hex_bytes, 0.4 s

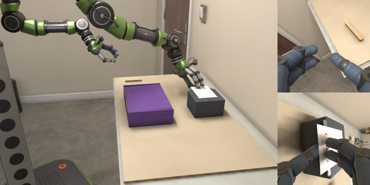R 252 440 1008, 51 45 -73, 7 -87 -49, 6, tips 0 -12 146, 12 11 147, -12 11 147. L -143 409 1346, 83 56 6, -27 49 -83, 20, tips 0 19 146, 12 -18 147, -12 -18 146. Base. Camera 1389, -1 42 91, 100 2 0

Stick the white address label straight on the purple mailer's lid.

7FF8017FA800800800FFF80082C7ED8007DE7F58007E07F47FD7FE7FC800800800D79800800800800800800800800800800800800
